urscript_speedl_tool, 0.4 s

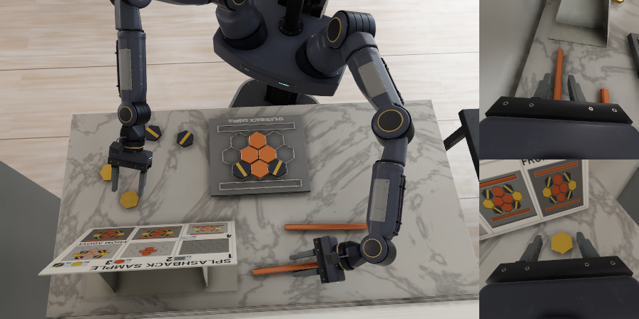R -313 1033 320, -16 60 -78, -98 0 20, 67. L 160 1037 110, -78 62 -9, -12 0 99, 33. Base. Camera 1091, 1 93 37, 100 -1 0

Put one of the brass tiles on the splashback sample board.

speedl(in_tool([-0.003, 0.003, 0.004, 0.00, 0.00, 0.00]), a=5) # right
rq_move(101) # right
speedl(in_tool([0.000, 0.000, 0.000, 0.00, 0.00, 0.00]), a=5) # left
rq_move(177) # left
set_base([0.000, 0.000, 0.000])
